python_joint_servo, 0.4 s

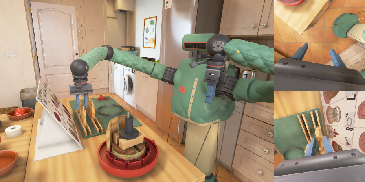R joints 115 36 -112 91 -70 83 -30, 851 -169 137, 0 0 -100, 98 -18 0, 26. L joints 126 73 -94 132 118 -105 -8, 493 342 260, 0 0 -100, -94 -34 0, 76. Torso joints 544. Base. Camera 1150 674 476, -60 -75 -28, -79 62 2
right.servo_j([2.010, 0.621, -1.957, 1.580, -1.221, 1.446, -0.519])
right.gripper.move(0.026)
left.servo_j([2.198, 1.268, -1.641, 2.296, 2.063, -1.832, -0.137])
left.gripper.move(0.076)
torso.move(0.544)
base.move(0.000, 0.000, 0.000)

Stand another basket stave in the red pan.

right.servo_j([2.007, 0.621, -1.957, 1.580, -1.224, 1.443, -0.519])
